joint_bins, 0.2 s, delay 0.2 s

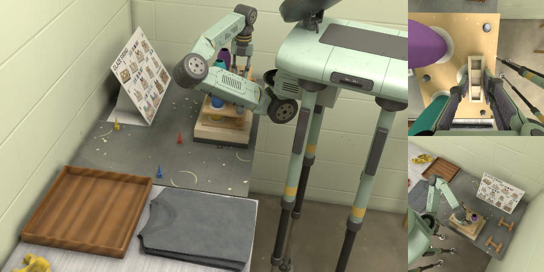R joints -42 113 52 133 47 99 -27, 433 -152 251, -1 1 -100, -97 -26 1, 29. Torso joints 619. Base. Camera -119 1433 1158, 33 -74 -59, -91 -42 3

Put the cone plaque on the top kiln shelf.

128 128 128 128 128 128 128 50 128 128 128 128
